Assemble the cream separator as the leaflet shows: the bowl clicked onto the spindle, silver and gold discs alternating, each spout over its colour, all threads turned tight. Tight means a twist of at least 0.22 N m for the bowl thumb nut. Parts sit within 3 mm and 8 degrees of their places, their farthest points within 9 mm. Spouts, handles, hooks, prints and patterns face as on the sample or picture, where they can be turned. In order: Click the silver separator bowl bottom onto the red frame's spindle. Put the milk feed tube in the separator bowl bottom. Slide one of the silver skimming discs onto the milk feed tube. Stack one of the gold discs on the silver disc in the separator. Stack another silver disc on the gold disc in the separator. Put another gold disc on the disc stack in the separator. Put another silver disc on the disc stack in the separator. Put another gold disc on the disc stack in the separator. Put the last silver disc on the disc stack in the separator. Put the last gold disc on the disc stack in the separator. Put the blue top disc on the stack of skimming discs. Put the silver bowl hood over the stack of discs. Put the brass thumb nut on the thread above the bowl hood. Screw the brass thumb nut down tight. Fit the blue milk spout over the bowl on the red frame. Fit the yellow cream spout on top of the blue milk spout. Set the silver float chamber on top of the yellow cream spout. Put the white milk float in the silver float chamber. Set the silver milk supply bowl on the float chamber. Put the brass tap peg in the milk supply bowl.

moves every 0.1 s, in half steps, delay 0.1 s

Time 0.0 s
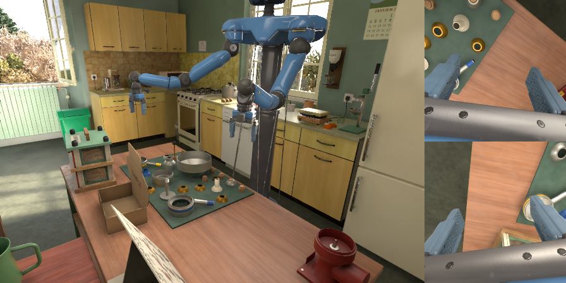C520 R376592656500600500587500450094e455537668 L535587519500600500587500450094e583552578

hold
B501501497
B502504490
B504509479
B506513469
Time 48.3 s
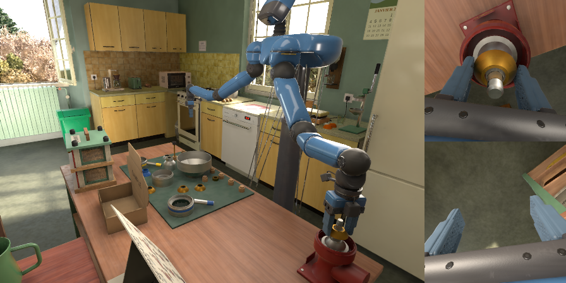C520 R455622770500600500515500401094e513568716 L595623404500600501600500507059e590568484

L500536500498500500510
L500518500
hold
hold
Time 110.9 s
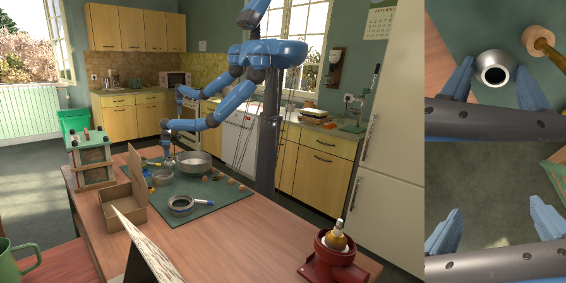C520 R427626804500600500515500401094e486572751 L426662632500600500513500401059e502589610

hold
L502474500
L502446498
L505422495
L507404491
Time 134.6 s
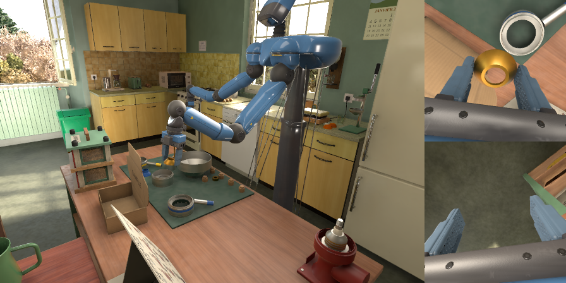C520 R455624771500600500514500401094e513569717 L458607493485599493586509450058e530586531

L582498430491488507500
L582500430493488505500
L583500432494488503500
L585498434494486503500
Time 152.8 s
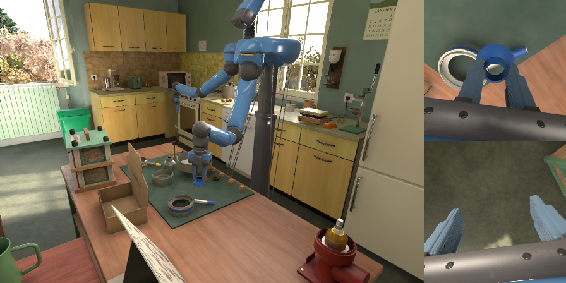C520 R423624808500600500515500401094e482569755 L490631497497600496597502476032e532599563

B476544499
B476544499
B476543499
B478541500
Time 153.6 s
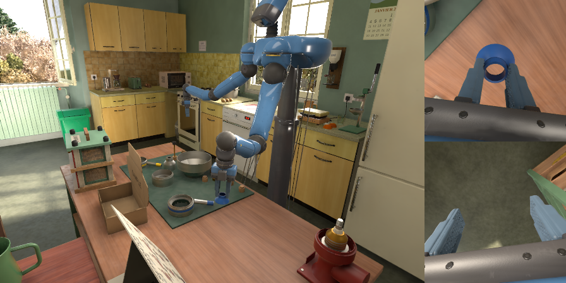C520 R447623778500600500515500401094e505569726 L513631467497600496597502476032e554599535

B494512500
hold
hold
hold
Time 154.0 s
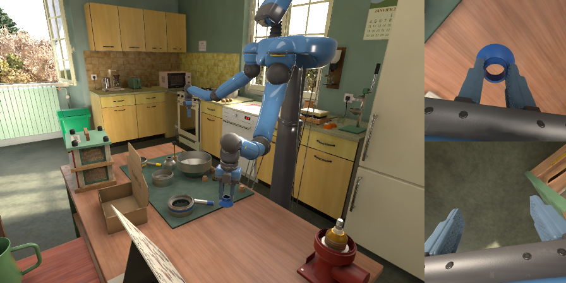C520 R450623775500600500515500401094e509569721 L515631463497600496597502476032e558599529

hold
hold
hold
hold
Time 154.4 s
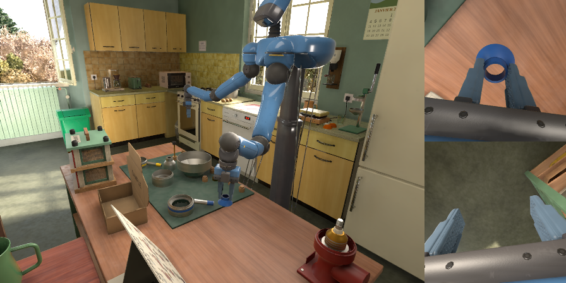C520 R449624775500600500515500401094e508569721 L515631464497600496597502475032e557599530

hold
hold
hold
L520492486498498502500
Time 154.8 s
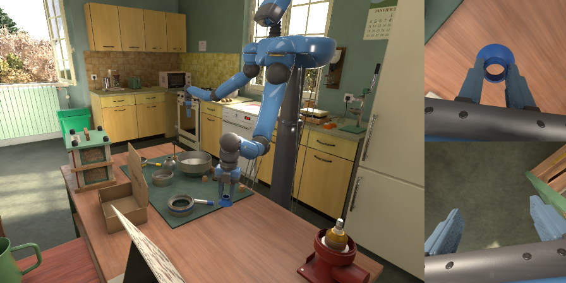C520 R449624775500600500515500401094e508569721 L515631464497600496597502476032e558599530

L540482469496496501500
L558474453496496503500
L572470443494494503500
L578468439492492503500
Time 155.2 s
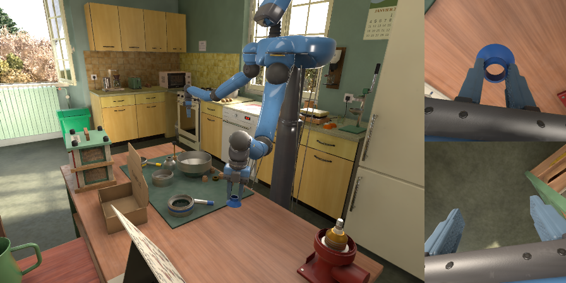C520 R450624775500600500515500401094e508569721 L525627456495600493598503478032e560599527

L580466440492490501500
L578466439492490499500
L578466439492488499500
L580466440494488499500
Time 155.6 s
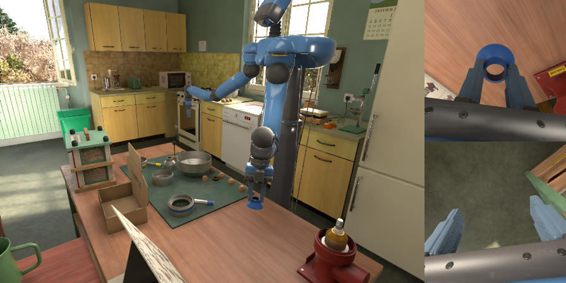C520 R450624775500600500515500401094e508569721 L545618441495599485599503487032e567596518

L580466440496488499500
L580468440498488498500
L580468440500486498500
L578466441502486498500
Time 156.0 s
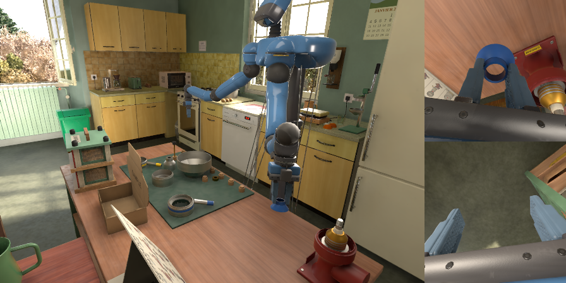C520 R450624775500600500515500401094e508569721 L561612429497599484600502495032e571591511

L580466444504488497500
L580466444508490497500
L580468444514492498500
L579476446516492500500
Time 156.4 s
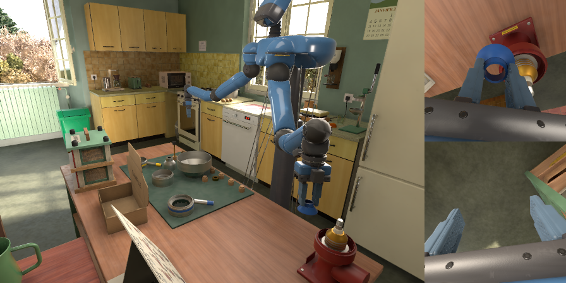C520 R450624775500600500515500401094e508569721 L578605416500599490600501504032e578580498

L575486449516492500500
L560494457510494499500
L544498469
L522500485500498500500
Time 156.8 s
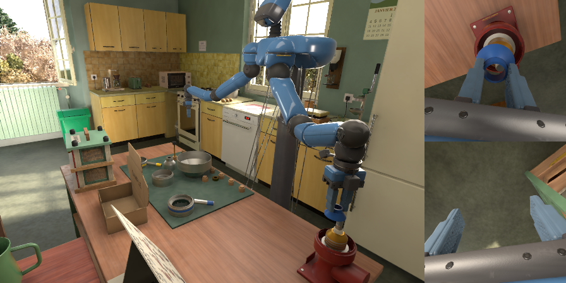C520 R450624775500600500515500401094e508569721 L594602406500600500600500509032e586561484

L505500495
hold
hold
hold
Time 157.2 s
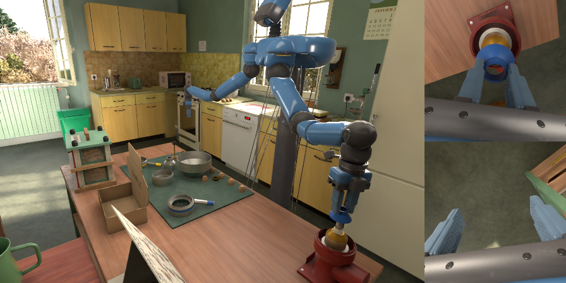C520 R449624775500600500515500401094e508569721 L595602405500600500600500510032e588558483

hold
hold
L500500500
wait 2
L502512496
L505530495
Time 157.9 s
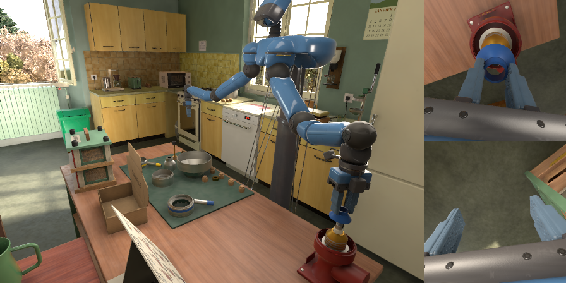C520 R450624775500600500515500401094e508569721 L595602404500600500600500510032e588558483

L502548496
L500560498
L500554500
L500540500498500500514
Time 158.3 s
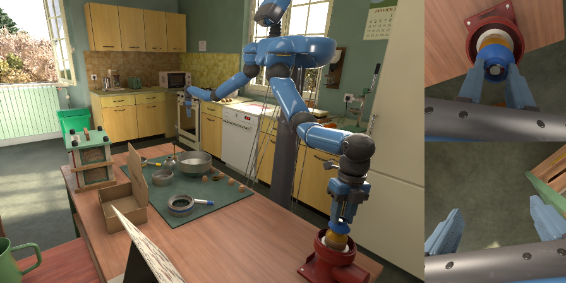C520 R450624775500600500515500401094e508569721 L596614404500600501600500510032e588559483

L500520500
hold
hold
L502500500
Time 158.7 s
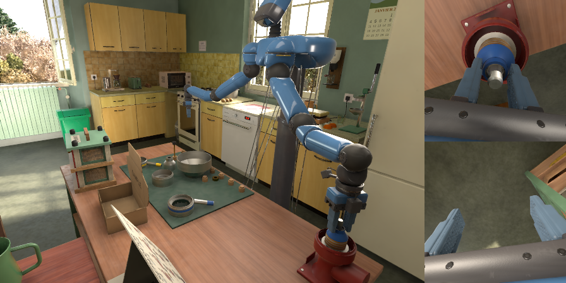C520 R450624775500600500515500401094e508569721 L596618404500600500600500510045e588560483

hold
hold
hold
L495474505
L490448513500502500500
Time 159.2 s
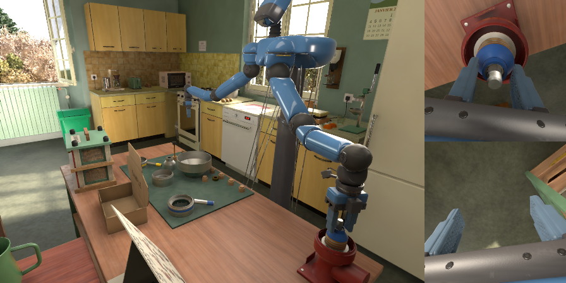C520 R450624775500600500515500401094e508569721 L596618404500600500600500510046e588560483

L479442526500504500500
L469450536500504500514
L458474545492506499500
L451496554484506500500
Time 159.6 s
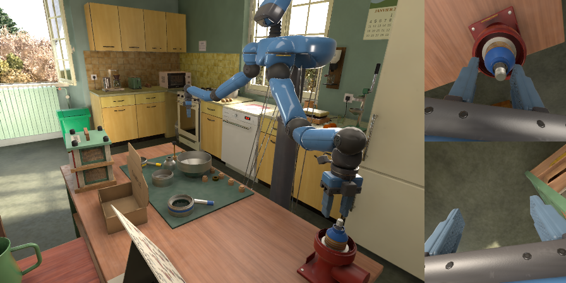C520 R450624775500600500515500401094e508569721 L591606409500600499600500507046e586566487

L442508563478508499500
L437510571474510501500
L432512576476510501500
L430512578482512502500
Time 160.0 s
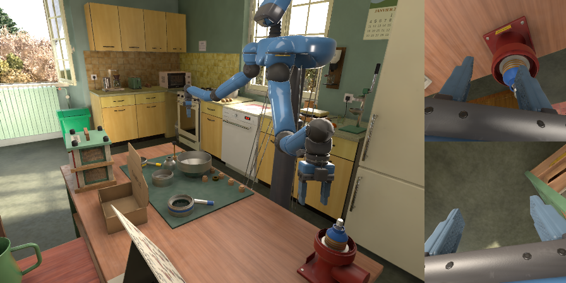C520 R450624775500600500515500401094e508569721 L579607422500598482600500501060e579586504

L430514578486512502500
L430514578490512503500
L429514580494514503500
L429514580496514503500
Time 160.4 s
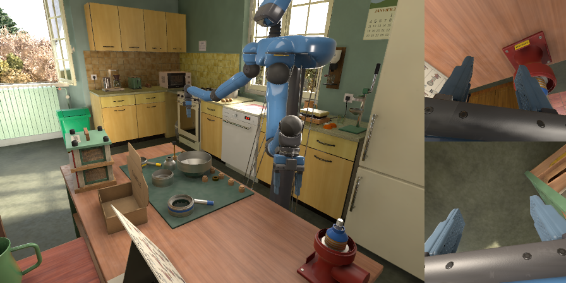C520 R450624775500600500515500401094e508569721 L561609442496595469600501491060e573600526

L429514582498514504500
L429512582498516504500
L429512582499518504500
L429514582501518504500
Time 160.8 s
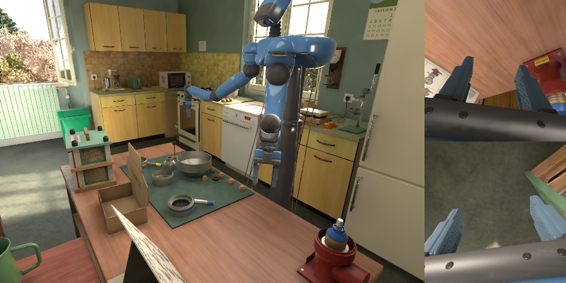C520 R450624775500600500515500401094e508569721 L547612458491594467598503481060e572605538

L429514582503518504500
L429514582503518504500
L429512582504518502500
L429512582506520503500
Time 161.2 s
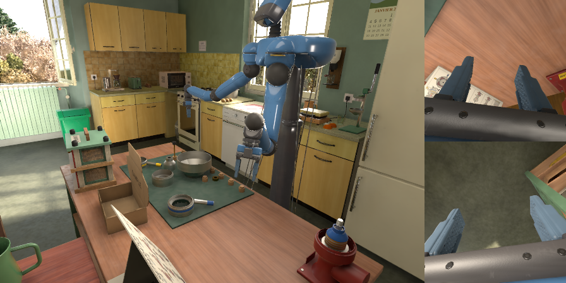C520 R450624775500600500515500401094e508569721 L532615476484594470594506468060e572607550

L429514584506520503500
L429514584506520503500
L431514584508520501500
L431512582508520501500
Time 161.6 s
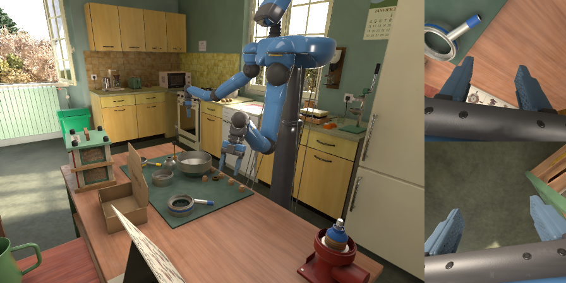C520 R450624775500600500515500401094e508569721 L514618497478595477588509453060e572608557

L429512582508520499500
L429514584508520499500
L431514584506520499500
L431512584506520499500
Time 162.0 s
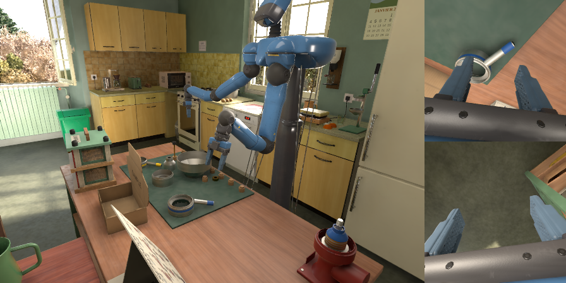C520 R450624775500600500515500401094e508569721 L501620513477596485581510442060e570608558

L429512584506518497500
L431514584507516495500
L431512584507516495500
L431512584507516493500
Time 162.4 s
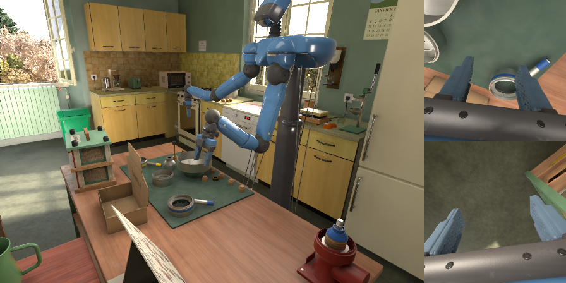C520 R450624775500600500515500401094e508569721 L484623534479597492572510431060e561607559

L431512582507516491500
L431512582505516491500
L433512582503514488500
L435512582504512486500
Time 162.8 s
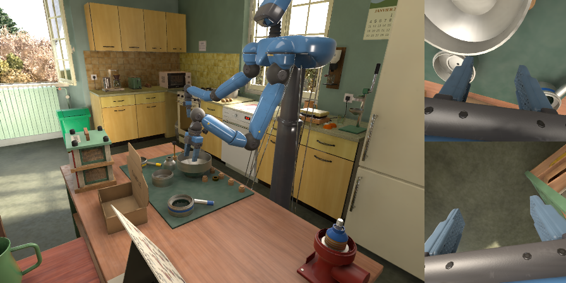C520 R450624775500600500515500401094e508569721 L469626553485599498563508423060e547602561

L435512582502512484500
L435510582500512482500
L435510580500510486500
L433512580501510494500
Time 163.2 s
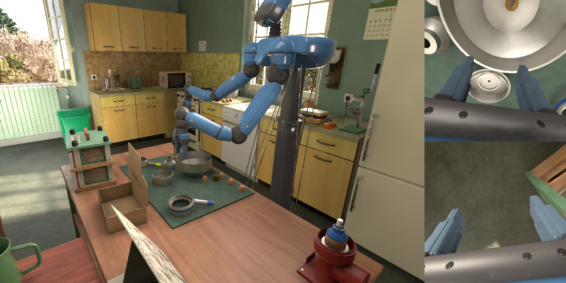C520 R450624775500600500515500401094e508569721 L454629571498600499557500418060e529593568

L434522578502510498500
L438534573502508500500
L453538556500506502500
L467536538500504502500
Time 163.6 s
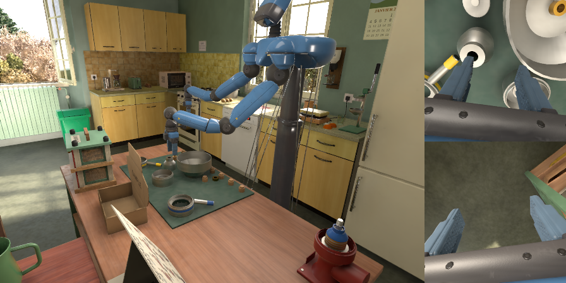C520 R450624775500600500515500401094e508569721 L442634586501600500552499415060e519585574

L482522518502502502500
L493506505
hold
hold
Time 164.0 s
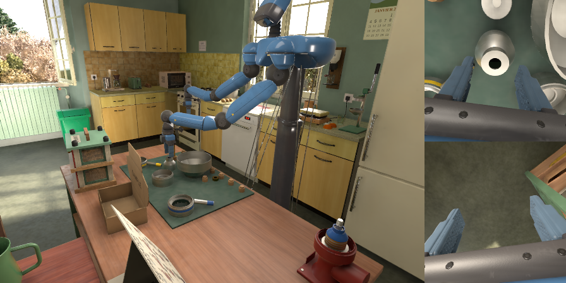C520 R449624775500600500515500401094e508569721 L437639592500600500550500413060e515581576

L500518500
L500534500
L500534500
L500528500
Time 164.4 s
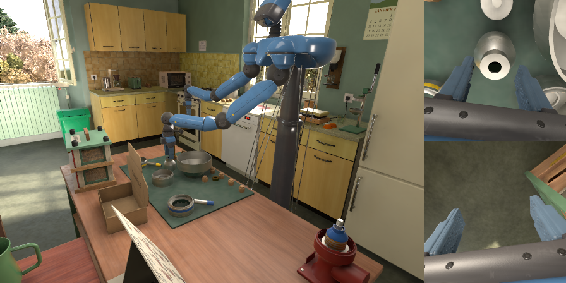C520 R450624775500600500515500401094e508569721 L437644592500600500550500413060e515581576

L500516500
hold
hold
L502500500500500500472
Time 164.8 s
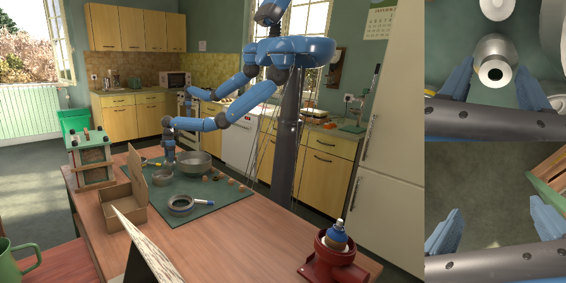C520 R450624775500600500515500401094e508569721 L437647592500600500550500413060e515581576

hold
hold
hold
L500498498
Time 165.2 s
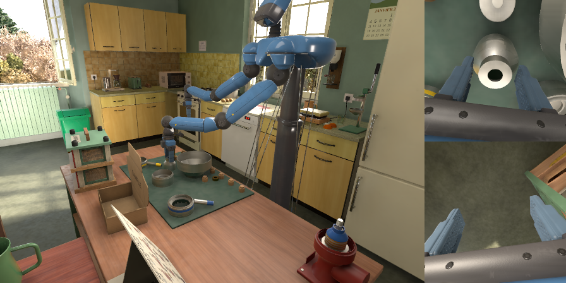C520 R449624775500600500515500401094e508569721 L437647592500600500550500413046e515581576

hold
L500498500
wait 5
L500498500
hold
hold
L502472496
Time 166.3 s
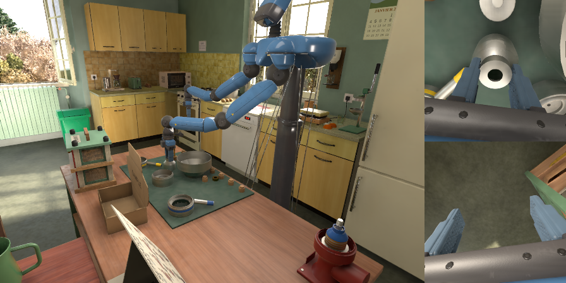C520 R449624775500600500515500401094e508569721 L437647592500600500550500413042e515581576

L505442491
L508418483500498500500
L513404473
L516404468500498500500
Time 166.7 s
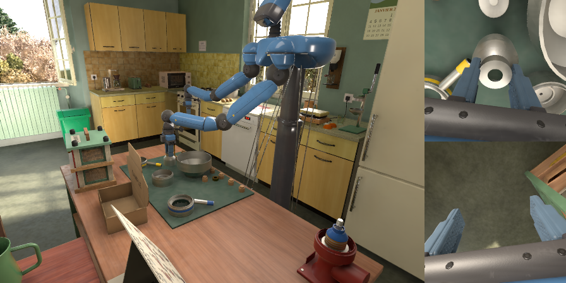C520 R449624775500600500515500401094e508569721 L438636590500600500551500414042e517582575

L517414460500496502500
L523438442501494510500
L530462423501492520500
L538478410501492524500
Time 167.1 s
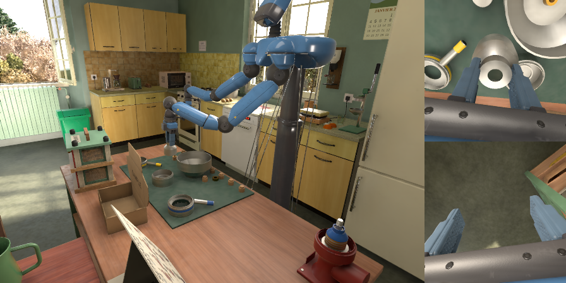C520 R449624775500600500515500401094e508569721 L443617578493600501554504416042e523589569

L543486403499490522500
L547488401498490518500
L547488403496488516500
L549488403495488511500
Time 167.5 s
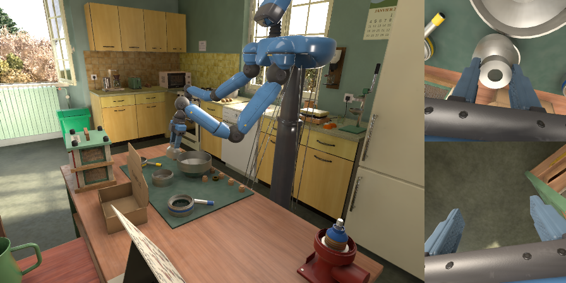C520 R450624775500600500515500401094e508569721 L451613559478598500558513419042e533596562

L551488404495488509500
L553488404495486509500
L555488404493486509500
L557488404493484507500
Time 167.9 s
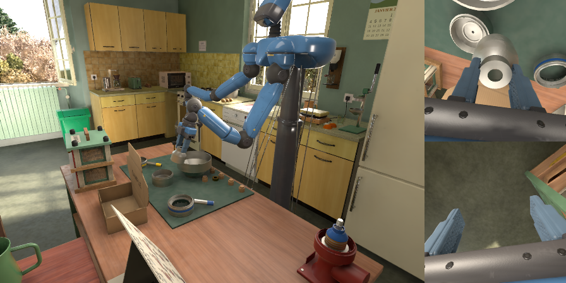C520 R449624775500600500515500401094e508569721 L462611538470595494564516425042e544601556

L556486406493484505500
L558486407493482505500
L560488407494482503500
L562488407494482503500
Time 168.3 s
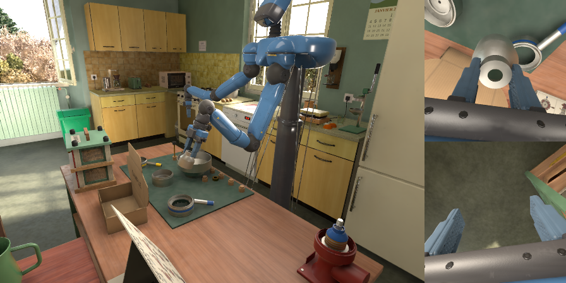C520 R450624775500600500515500401094e508569721 L477607514466593484573516434042e553604550

L564486409492480503500
L566486410492480501500
L566486412494480499500
L568488412494480499500
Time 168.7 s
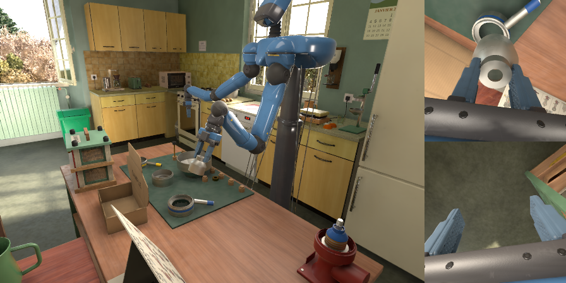C520 R450624775500600500515500401094e508569721 L490605497467591476581514443042e557604547

L570488412494480499500
L571486414496478499500
L573486417496478498500
L573486417494480497500
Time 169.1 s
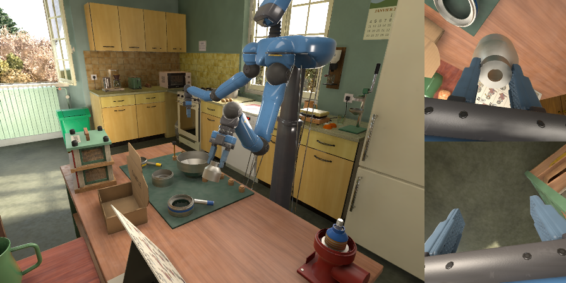C520 R450624775500600500515500401094e508569721 L507602475472590467590512458042e561603539

L575488419496480498500
L577486421498480498500
L579486421499482496500
L580486424499482496500
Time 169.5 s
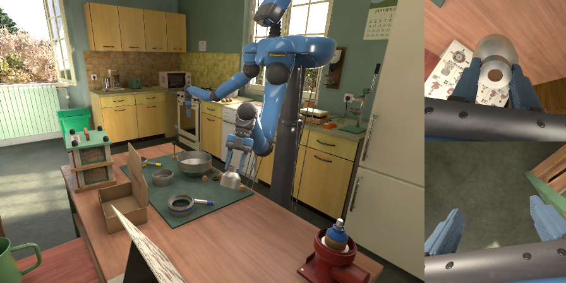C520 R450624775500600500515500401094e508569721 L522599459478590462595510470042e563601532

L580488425499482496500
L582488426501482496500
L584486428503484494500
L583486430505484495500
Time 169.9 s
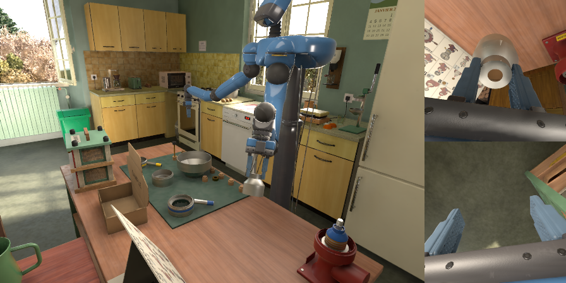C520 R450624775500600500515500401094e508569721 L541597442486591460598507483042e566597522

L583488430505486495500
L585488432507486495500
L587486436509486495500
L588486439511488495500
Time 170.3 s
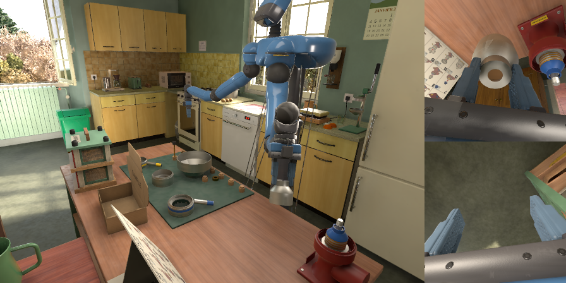C520 R450624775500600500515500401094e508569721 L562594424495593464600503496042e574588506

L588488441514490498500
L588490443518490498500
L586492444525490497500
L574498455531492498500
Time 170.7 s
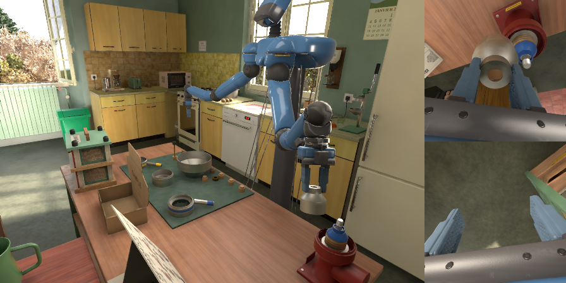C520 R450624775500600500515500401094e508569721 L579592413499597475600502503042e580578495

L558502469532494500500
L543502479524494501500
L530500484514496500500
L515500492506498501500
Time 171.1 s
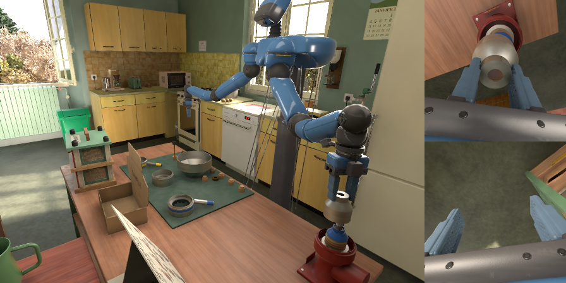C520 R450624775500600500515500401094e508569721 L593592405500600497600500509042e587558483

L504498499502500500500
hold
hold
L498510500
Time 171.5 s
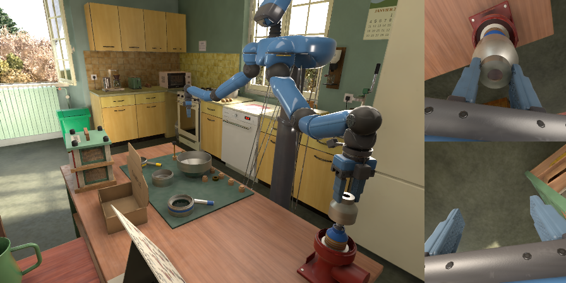C520 R450624775500600500515500401094e508569721 L596592404500600500600500510042e588554481

L498522500
L500536500
L500548500
L500556500
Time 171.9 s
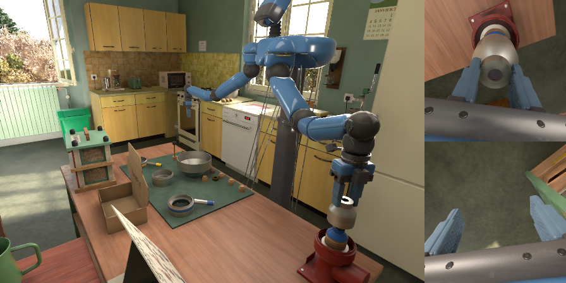C520 R450624775500600500515500401094e508569721 L595597404500600500600500510042e588555481

L500558500
L500556500
L500552500
L500542500
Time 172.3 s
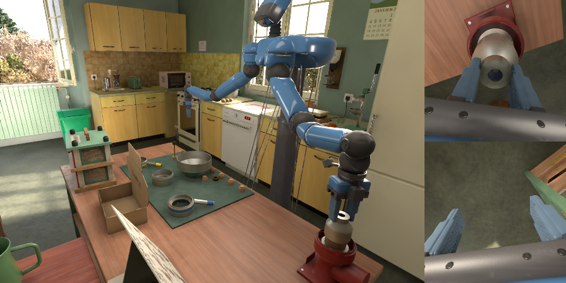C520 R450624775500600500515500401094e508569721 L595612404500600500600500510042e588559483

L500528500500500500514
L500514500
L500502500
hold
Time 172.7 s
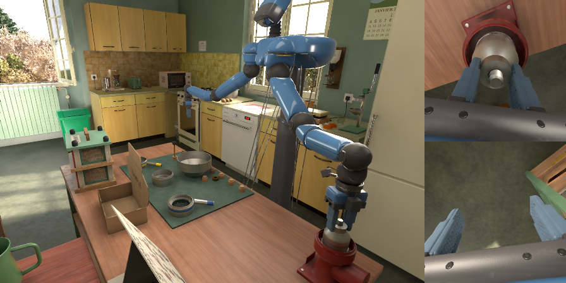C520 R450624775500600500515500401094e508569721 L595617404500600501600500510044e588559483

hold
hold
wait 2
L495480507498502500500
L488460519498504500500
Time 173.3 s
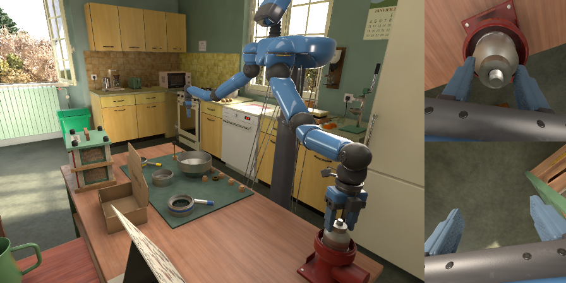C520 R450624775500600500515500401094e508569721 L595617404500600500600500510056e587561484

L473466541500508500500
L458480563500514500530
L450500572492518499500
L448516574484518500500
